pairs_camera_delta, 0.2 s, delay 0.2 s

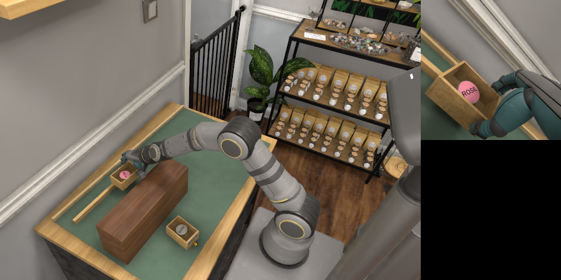R -286 104 1120, -23 64 73, -80 -55 24, 53, tips 13 8 105, 18 73 105, 3 74 105. Base. Camera 939, 7 -73 -68

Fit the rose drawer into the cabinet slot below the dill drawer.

position x=-20 y=+18 z=-24 rotation rx=+1.2 ry=-14.8 rz=-13.8 grip=-15 thumb thumb_x=+1 thumb_y=+24 thumb_z=-3 index index_x=+0 index_y=-14 index_z=-1 middle middle_x=+0 middle_y=-10 middle_z=-2 | base forward=+0 left=+0 turn_left=+0.0
